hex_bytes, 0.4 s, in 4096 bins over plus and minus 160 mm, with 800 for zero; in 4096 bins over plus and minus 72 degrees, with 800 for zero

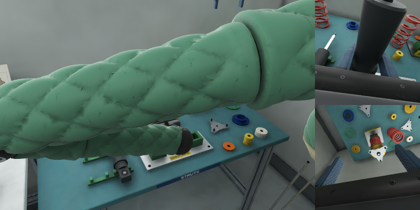R 294 180 1021, 0 100 0, -95 0 -31, 110. L -5 558 723, -39 31 87, 91 0 41, 45. Camera 744, 1 55 83, 100 -2 0

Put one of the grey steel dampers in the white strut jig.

8007FE80080080080000075D85E8277FE8327F8AE8
